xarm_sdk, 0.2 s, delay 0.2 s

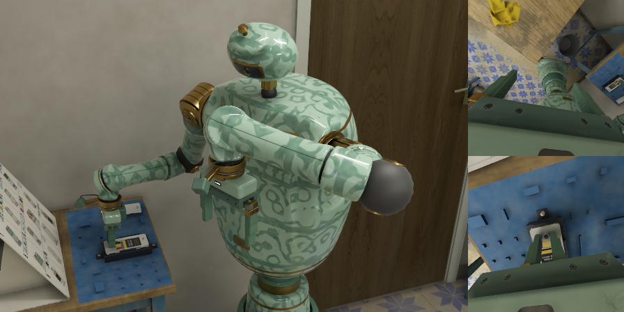R 279 -427 49, 7 -2 -100, -43 -90 -1, 18. L 368 184 436, 0 0 -100, 0 -100 0, 110. Base. Camera 1017 880 1074, -62 -64 -45, -72 69 -1
right.set_servo_cartesian([279.4, -427.0, 49.2, -179.3, -3.9, -25.7])
right.set_gripper_position(141)
left.set_servo_cartesian([367.8, 183.8, 435.8, 179.9, 0.3, 0.0])
left.set_gripper_position(850)
base.move(0.0, 0.0, 0.0)

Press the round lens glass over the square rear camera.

right.set_servo_cartesian([280.1, -427.4, 51.8, -180.1, 0.0, -25.6])
left.set_servo_cartesian([367.7, 183.8, 435.9, 179.9, 0.3, 0.1])
